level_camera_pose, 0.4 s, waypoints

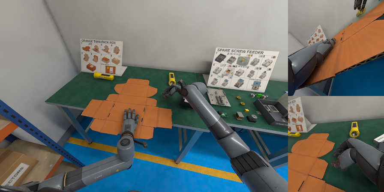R 144 493 543, -72 69 2, 17 14 98, 13, tips 17 32 123, 25 61 124, 6 61 124, -14 62 121. L -76 607 370, -3 88 47, 7 47 -88, 28, tips 56 -104 74, 33 -143 96, 6 -153 101, -22 -144 97. Base. Head 9 43. Camera 1355, 0 68 73, 100 0 0
R536623386428569502517514598013t500500500i500500500m500500500r500500500 L481652343497588547507547412028t500500500i500500500m500500500r500500500 B500500500 E500500

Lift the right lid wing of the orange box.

R535623390422563503517516597013 L482653345498580560510560420028t501500501i500501500 E501500
